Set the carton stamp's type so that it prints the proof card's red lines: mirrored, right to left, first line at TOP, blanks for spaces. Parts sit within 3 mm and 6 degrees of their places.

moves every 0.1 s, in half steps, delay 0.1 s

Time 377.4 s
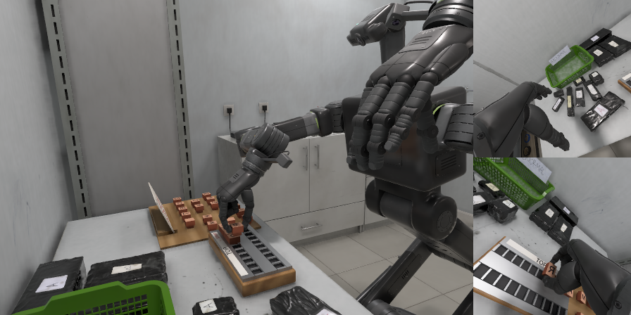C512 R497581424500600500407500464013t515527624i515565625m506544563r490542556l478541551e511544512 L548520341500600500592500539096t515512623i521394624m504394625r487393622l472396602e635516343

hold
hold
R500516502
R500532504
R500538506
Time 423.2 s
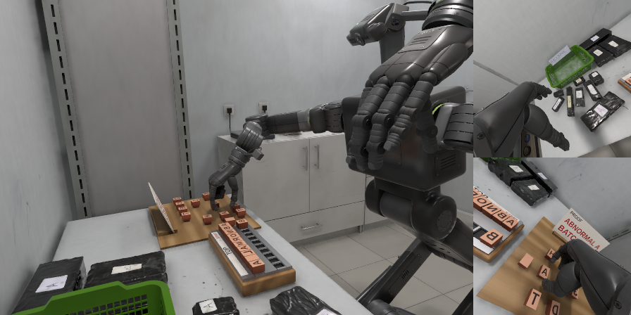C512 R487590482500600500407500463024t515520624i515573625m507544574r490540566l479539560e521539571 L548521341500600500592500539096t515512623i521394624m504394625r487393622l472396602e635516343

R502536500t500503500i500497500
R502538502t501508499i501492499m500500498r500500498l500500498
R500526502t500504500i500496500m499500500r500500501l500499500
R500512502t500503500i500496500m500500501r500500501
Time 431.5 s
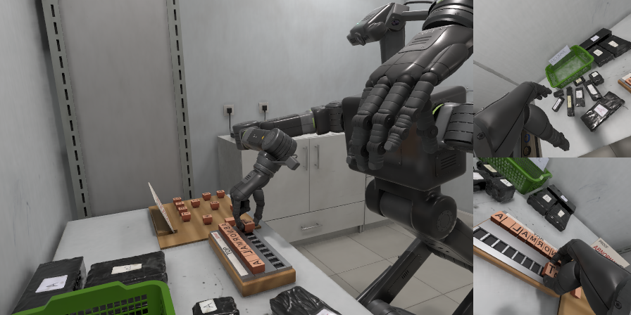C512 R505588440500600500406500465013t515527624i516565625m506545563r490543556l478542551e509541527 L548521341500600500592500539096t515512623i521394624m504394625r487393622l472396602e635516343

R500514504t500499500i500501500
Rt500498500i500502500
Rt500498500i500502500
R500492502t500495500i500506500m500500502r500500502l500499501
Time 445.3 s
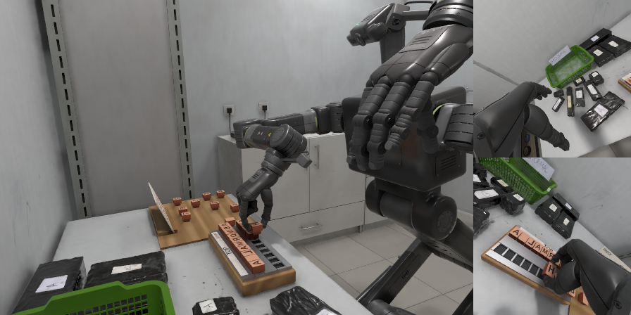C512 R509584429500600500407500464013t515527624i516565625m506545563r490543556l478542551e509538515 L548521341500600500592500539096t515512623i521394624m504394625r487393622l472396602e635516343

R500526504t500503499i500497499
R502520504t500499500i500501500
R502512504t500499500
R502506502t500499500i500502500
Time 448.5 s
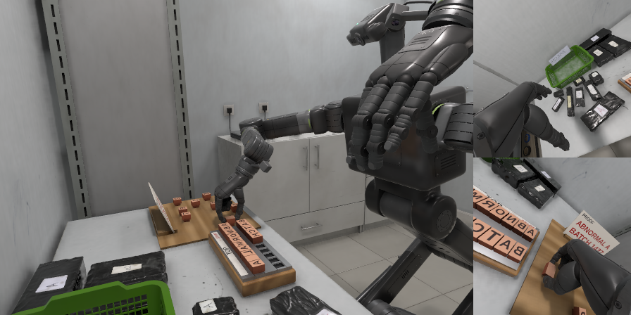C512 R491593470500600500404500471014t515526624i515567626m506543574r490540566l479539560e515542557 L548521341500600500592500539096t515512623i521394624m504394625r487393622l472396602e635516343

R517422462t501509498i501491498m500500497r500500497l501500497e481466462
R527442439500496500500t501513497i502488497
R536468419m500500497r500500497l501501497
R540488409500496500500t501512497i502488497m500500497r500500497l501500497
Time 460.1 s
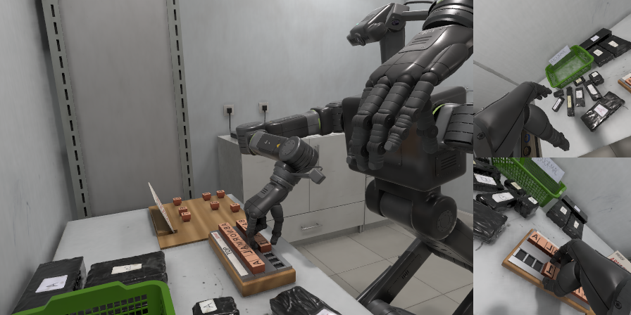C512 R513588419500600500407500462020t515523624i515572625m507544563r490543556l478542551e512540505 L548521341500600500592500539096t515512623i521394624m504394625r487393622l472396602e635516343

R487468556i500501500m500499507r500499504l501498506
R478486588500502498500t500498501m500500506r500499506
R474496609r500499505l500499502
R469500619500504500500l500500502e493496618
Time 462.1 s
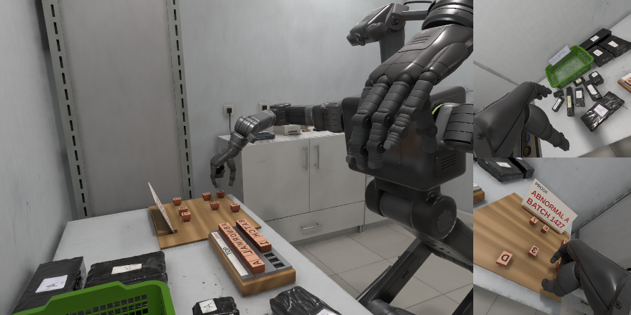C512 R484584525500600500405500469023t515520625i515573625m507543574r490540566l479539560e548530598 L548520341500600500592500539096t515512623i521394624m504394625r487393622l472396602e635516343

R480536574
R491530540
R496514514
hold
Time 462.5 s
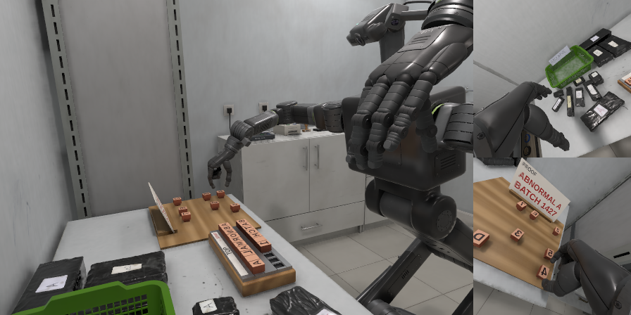C512 R480589537500600500405500470023t515520625i515573625m507543574r490540566l479539560e557529602 L548520342500600500592500539096t515512623i521394624m504394625r487393622l472396602e635516343

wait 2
R502498500
hold
R502498498500502500500
hold
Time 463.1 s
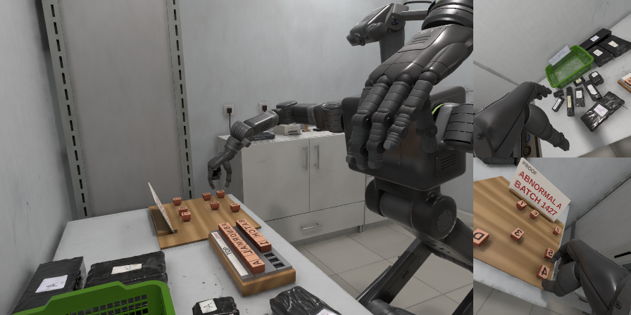C512 R480590537500600500405500470023t515520625i515573625m507543574r490540566l479539560e557529602 L548520341500600500592500539096t515512623i521394624m504394625r487393622l472396602e635516343

hold
hold
R502518500t500503500i500498501
R502536500t501505499i501497500
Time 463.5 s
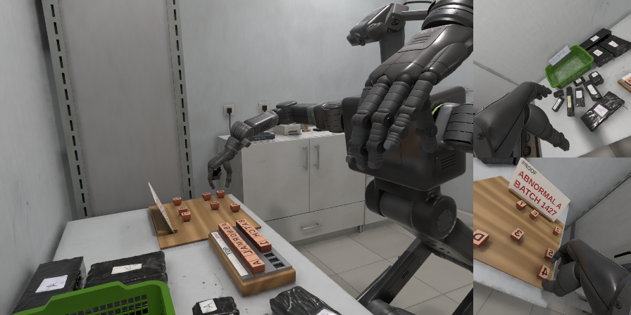C512 R480590537500600500404500470023t515520625i515573625m507543574r490540566l479539560e556529602 L548520341500600500592500539096t515512623i521394624m504394625r487393622l472396602e635516343

R502538500t501509498i501492499m500500498r500500498l500501498
R502526500t500505500i500496500m499500500r499500500l500501500
R502512500i500496500r500500501
R502500500t500498501i499500500m500500501r500500501l500500501
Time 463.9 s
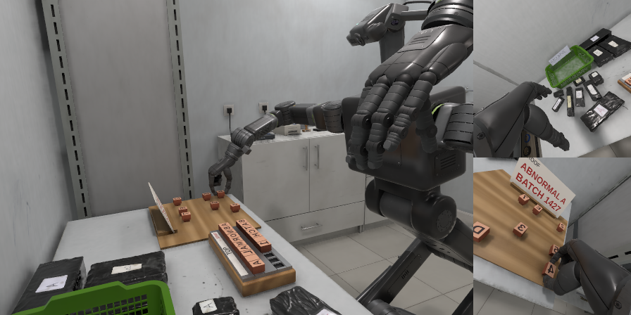C512 R481597537500600500404500470014t515527624i515568625m506543573r490540565l479540559e555529601 L548520341500600500592500539096t515512623i521394624m504394625r487393622l472396602e635516343

R500470498t500503499i500495499m500500499r500500499l500500499
R502440494t501509497i501491497m500500497r500500497l500500497
R507420476500498500500t501513497i502487497l501500497
R515420454m500500497r500500497
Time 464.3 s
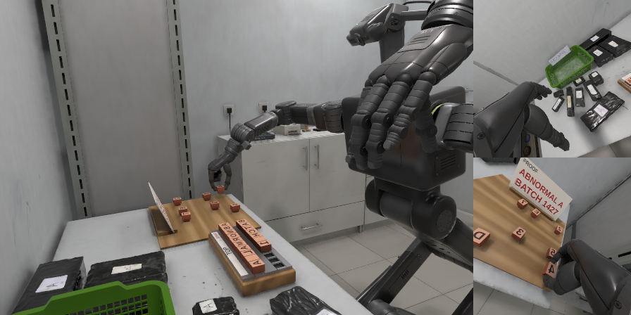C512 R481590536500600500404500471012t515527624i515566625m506543572r490540564l478540558e556529602 L548520341500600500592500539096t515512623i521394624m504394625r487393622l472396602e635516343

R522442422m500500497r500500497l501501498
R528468399500498500500m500500497l500500498
R531488385m500500497r500500497l500500498e421506454
R531496385500498500500m500500497r500500497l500500498
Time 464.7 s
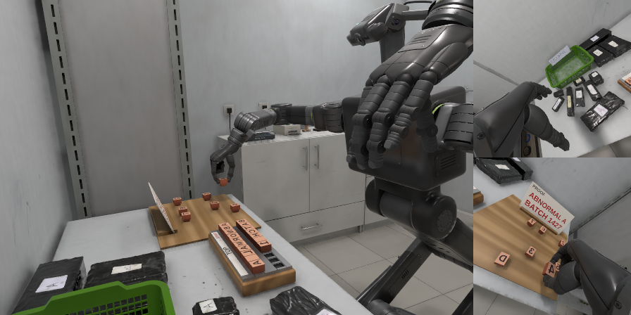C512 R485580520500600500405500469012t515528624i516566625m506543568r490540561l479540555e549530598 L548520341500600500592500539096t515512623i521394624m504394625r487393622l472396602e635516343

R531496387
R533498387500498500500m500500497r500501497l500501498
R535498385500498500500
R533498385500498500500
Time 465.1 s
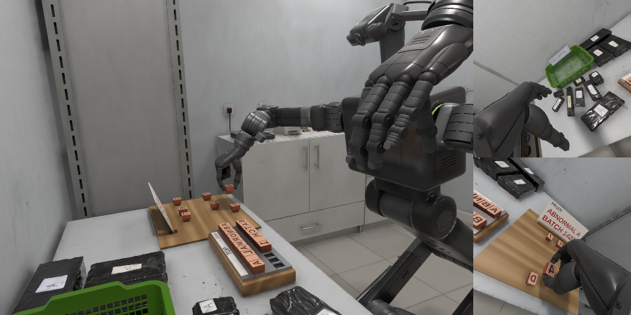C512 R491580498500600500405500468012t515528624i516566625m506543565r490540558l478541553e533531586 L548520341500600500592500539096t515512623i521394624m504394625r487393622l472396602e635516343

R533498385500498500500m500501498r500501499l500501498e422504396
R533498387500498500500e430502390
R532498389e441502385
R532500389500498500500m500501500r499502499e449506381
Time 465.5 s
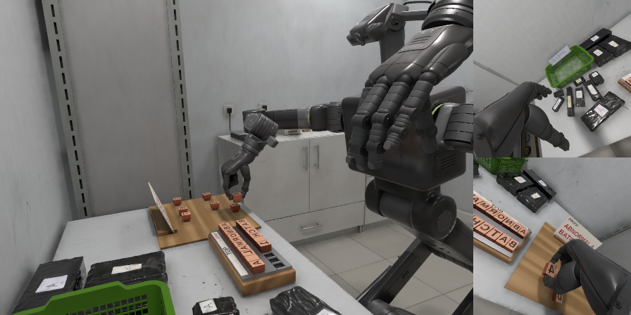C512 R498580475500600500406500467013t515528624i516566625m506544563r490541556l478542551e518532566 L548520341500600500592500539096t515512623i521394624m504394625r487393622l472396602e635516343

R532498387e459504377
R532498389498498500500e469504377
R532496389498498500500e479502377
R532498391e489504378
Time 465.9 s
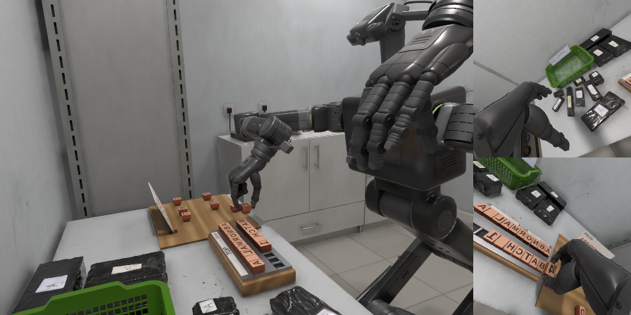C512 R504580452500600500406500466013t515528624i516566625m506545563r490543556l478542550e509533541 L548521341500600500592500539096t515512623i521394624m504394625r487393622l472396602e635516343

R530496389500498502500e499502378
R532498387e507502380
R532500389498496500500e515500382
R530498391
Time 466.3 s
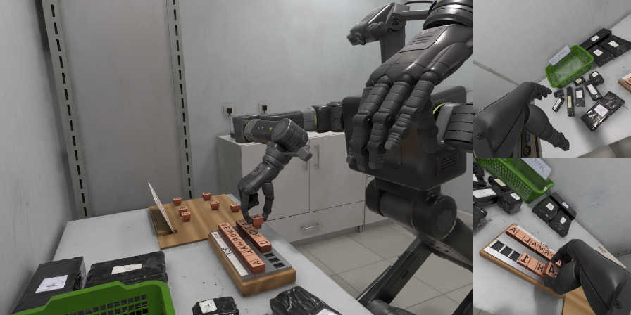C512 R511580430500600501406500465013t515528624i516566625m506545563r490543556l478542550e509534517 L548520341500600500592500539096t515512623i521394624m504394625r487393622l472396602e635515343

R524500411
R519504434
R511504466
R504502490
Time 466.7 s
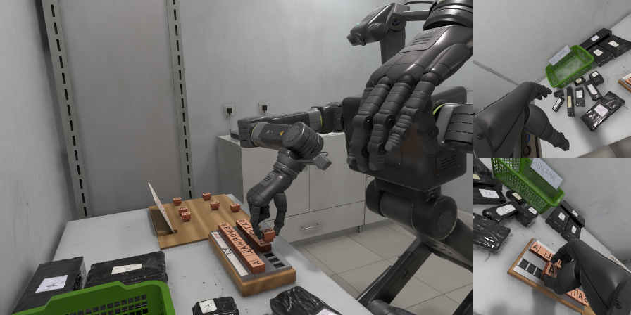C512 R516581413501600500407501464013t515528624i516566625m506545563r490543556l478542550e513534499 L548521341500600500592500539096t515512623i521394624m504394625r487393622l472396602e635516343

hold
hold
R502498502
hold
hold
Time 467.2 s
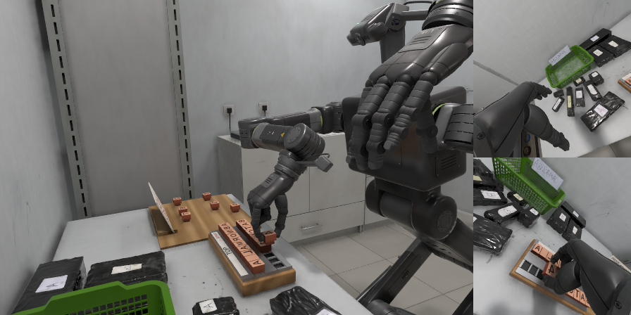C512 R516581412500600500407500464013t515528624i516566625m506545563r490543556l478542550e514535498 L548520341500600500592500539096t515512623i521394624m504394625r487393622l472396602e635516343

R500514504
R500530506500498500500
R500536506
R500530506t501508498i501491498
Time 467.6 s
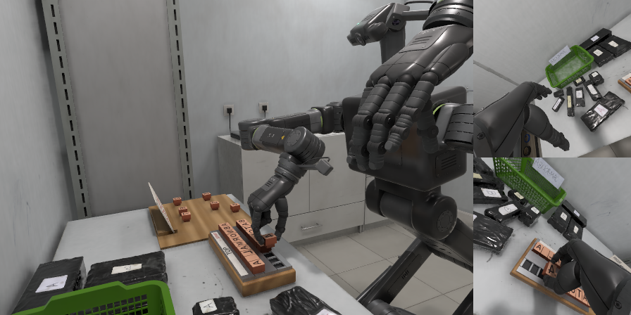C512 R516584413500600500407500463013t515528624i516566625m506545563r490543556l478542550e514536498 L548521341500600500592500539096t515512623i521394624m504394625r487393622l472396602e635516343

R500524504t500503499i500497499e502508498
R500520504t500499500i500501500
R500512502t500499500i500501500
R502506504t500498500i500502500
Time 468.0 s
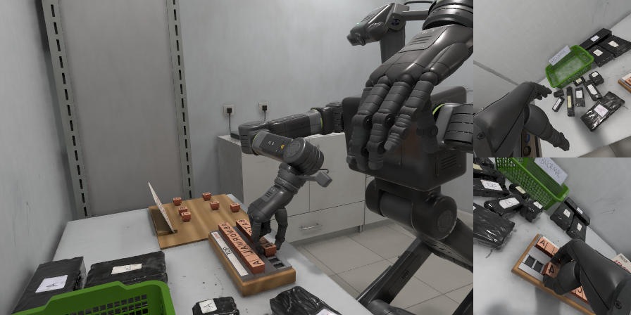C512 R515590413500600500407500463014t515527624i515567625m506545563r490543556l478542550e514539499 L548520341500600500592500539096t515512623i521394624m504394625r487393622l472396602e635516343

Rt500498500i500502500
R500492502t500495500i500505500m500499502r500499501l500499501
R500476504i500506500m500499505r500499502l501497503
R498458508i500504500m500498507r500498506l500499504
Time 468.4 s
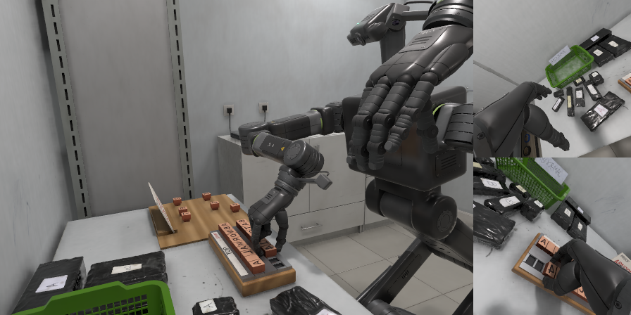C512 R515591413500600500407500463018t515524624i515569625m506545563r490543556l478542551e514539499 L548521341500600500592500539096t515512623i521394624m504394625r487393622l472396602e635516343

R485458526m500499507r500499504l501498504
R471468545m500500506r501497504l501499505
R452484573r500499505l501499504e480486572
R442496591500502500500l500500503e480490594
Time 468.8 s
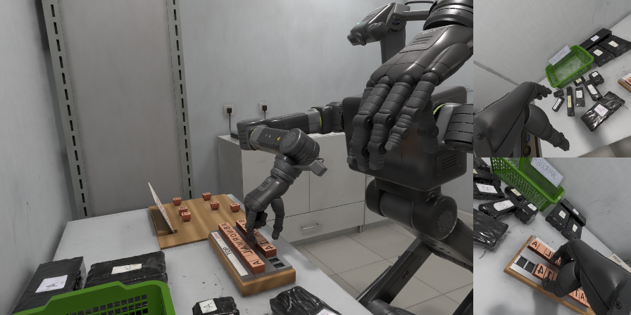C512 R513584417500600500407500463023t515521624i515573625m506543572r490541561l478539556e512536503 L548521341500600500592500539096t515512623i521394624m504394625r487393622l472396602e635516343

R436500603m500500501r500501503l500500502e484496606
R436500603m500500501e490500608
R434498601e498498606
R434498601e506496604
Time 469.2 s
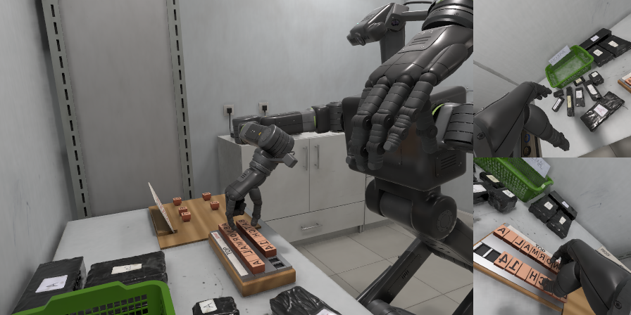C512 R500584435500600500407500464023t515521624i515573625m506543574r490540565l478539559e508535523 L548521341500600500592500539096t515512623i521394624m504394625r487393622l472396602e635516343

R436498603e512496600
R436498603502502500500e516496596
R434498603e522496593
R434498603e526494589
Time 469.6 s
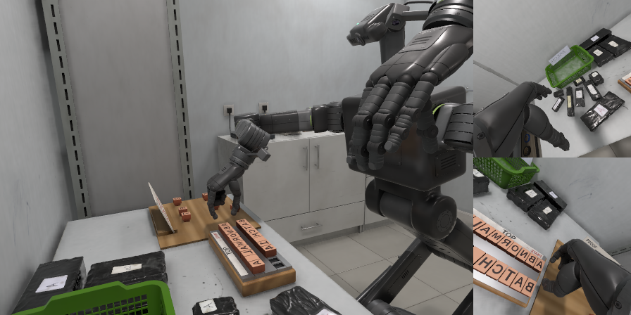C512 R487584455500600500407500464023t515521624i515573625m506543574r490540566l479539559e510534544 L548521341500600500592500539096t515512623i521394624m504394625r487393622l472396602e635516343

R436498603e530496585
R434498603e532496577
R436496601498502500500e533496567
R436498601e533496561
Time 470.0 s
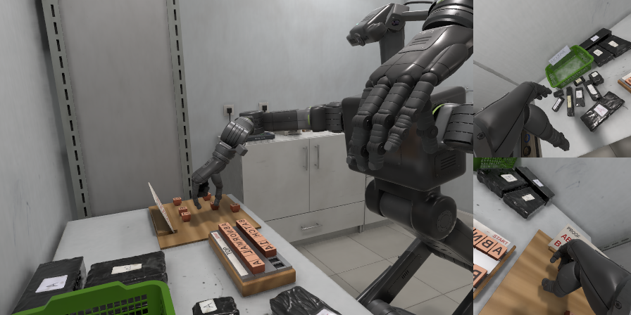C512 R473584474500600501407501464023t515521624i515573625m506543574r490540566l479539559e515533561 L548520341500600500592500539096t515512623i521394624m504394625r487393622l472396602e635516343

R436500601e531498553
R434498601e531496549
R436498601e527496541
R436498601500502502500
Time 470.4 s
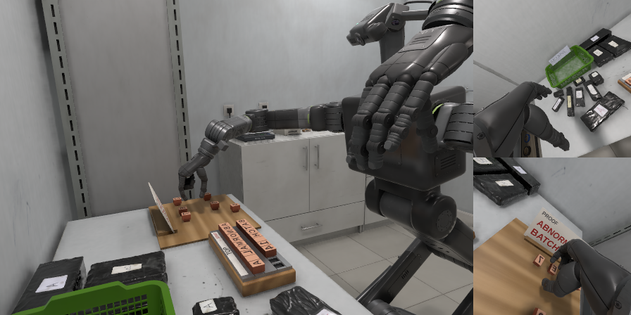C512 R460584494501600500406501465023t515521624i515573625m506544574r490540566l479539559e522532572 L548520341500600500592500539096t515512623i521394624m504394625r487393622l472396602e635516343

R436498601
R438504597
R448522581
R461536561
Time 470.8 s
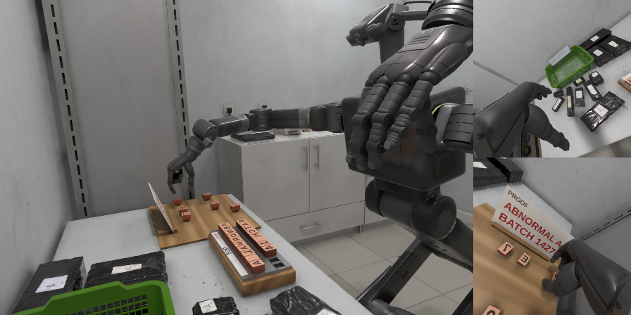C512 R447584513500600500406500466023t515521624i515573625m506544574r490540566l479539559e526533578 L548520341500600500592500539096t515512623i521394624m504394625r487393622l472396602e635516343

R479530534
hold
hold
hold
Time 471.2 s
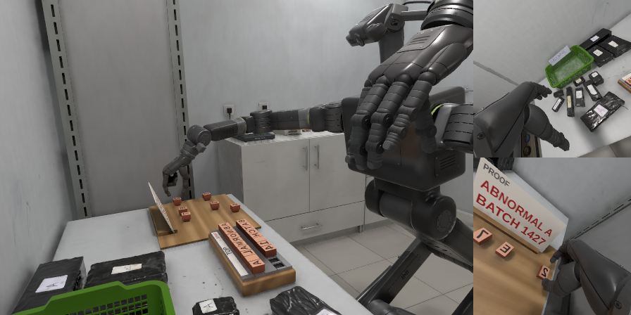C512 R441590522500600500406500466023t515521624i515573625m506544574r490540566l479539559e526535578 L548520341500600500592500539096t515512623i521394624m504394625r487393622l472396602e635516343

hold
R502518500t500502500i500498500
R502536500t500503500i500497500
R502538500t500507499i500493499m500500498r500500498l500501499
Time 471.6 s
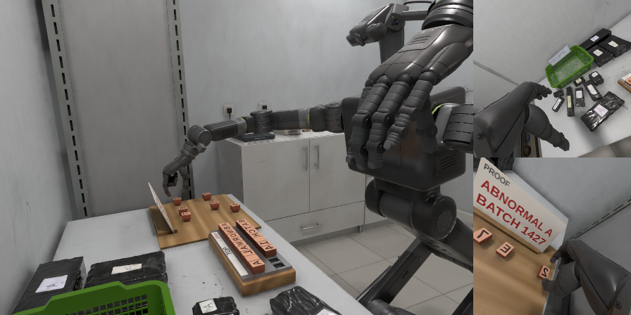C512 R441591521500600500406500466023t515521624i515573625m506544574r490540566l479539559e526535578 L548520341500600500592500539096t515512623i521394624m504394625r487393622l472396602e635516343

R502524500500502500500t500503500i500497500m500500501r500500501l500500501
R502512500t500503500i500497500m500500501
R502500500t500502501i500498501
R502470500i500496500e498484500
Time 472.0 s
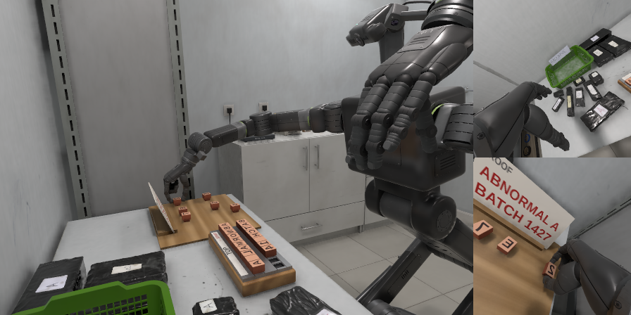C512 R441597521500600500406500467016t515526624i516569625m506543574r490540566l478539560e526537578 L548520341500600500592500539096t515512623i521394624m504394625r487393622l472396602e635516343

R504438496t500503500i500496500
R514418480i500497499r500500499l501500499
R529422461t500508498i500493498m500500498r500500498l501501498
R543442435t501512497i501489497m500500497r500500497l501500497
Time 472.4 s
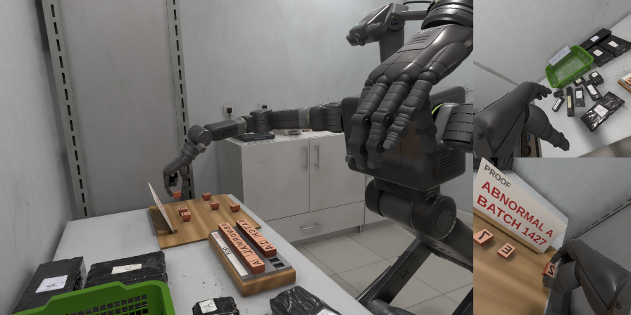C512 R442588520500600500406500467014t515527625i515567626m506543574r490540566l479539560e526533578 L548520341500600500592500539096t515512623i521394624m504394625r487393622l472396602e635516343

R556466413500498500500t501513497i502488497m500500497r500500497
R562488403t501513497i502487497m500500497r500500497l501500497
R566496401m500500497r500500497e477496469
R566498403m500500497r500500497l501500497e473494461
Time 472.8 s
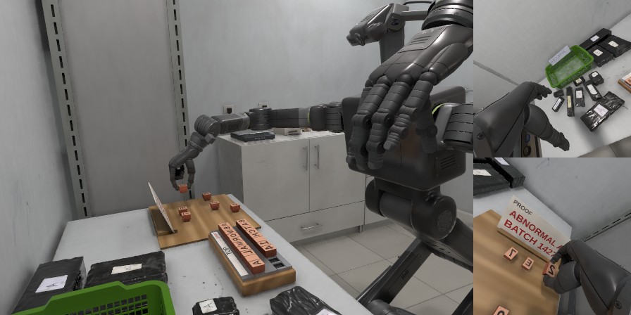C512 R452580505500600500406500466012t515528624i516566625m506544571r490540563l479539557e524532576 L548520341500600500592500539096t515512623i521394624m504394625r487393622l472396602e635516343

R564498405m500500497r500500497l500500498e471496457
R564498405500498498500
R564500403m500500497r499501497l500501498
R564496403
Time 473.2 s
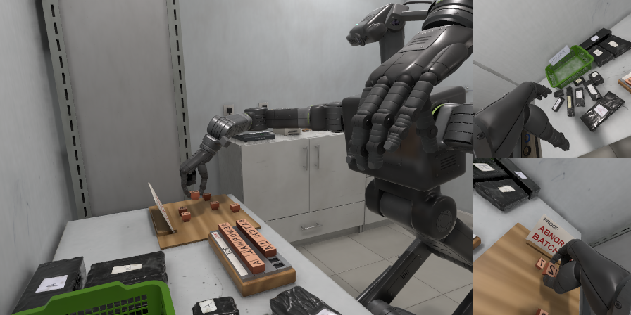C512 R465580486500600500406500466012t515528624i515566625m507544568r491540559l479539554e519531568 L548521341500600500592500539096t515512623i521394624m504394625r487393622l472396602e635516343

R564498405m500500497l500501498
R566498403e470498423
R564498405500498500500m500501498r500501499l500501499e472496417
R564498403e474498411
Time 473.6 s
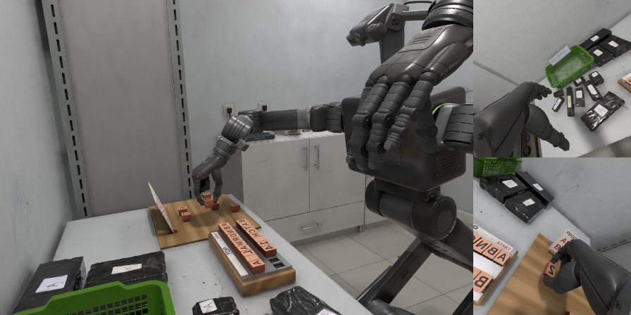C512 R478580467500600500406501465012t515528624i515566625m507544564r490541557l479540552e513532554 L548520341500600500592500539096t515512623i521394624m504394625r487393622l472396602e635516343

R564500405e478502407
R564498403m500501499r500501499l500501499e482502402
R564496405e488502400
R564498405e494502396
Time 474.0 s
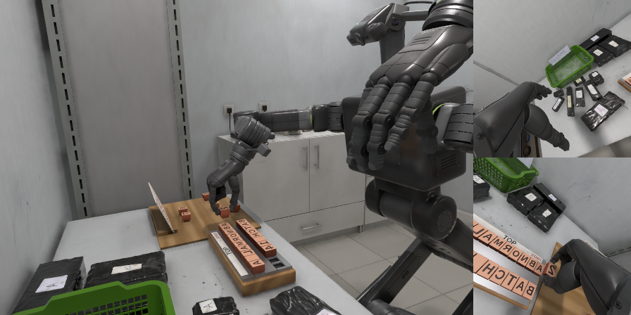C512 R490580448500600500406501465013t515528624i515566625m507545563r490542557l478541551e508532536 L548521341500600500592500539096t515512623i521394624m504394625r487393622l472396602e635516343

R564496405e502500394
R564498405500498502500e508500396
R564498405e516502392
R564498407e522502394
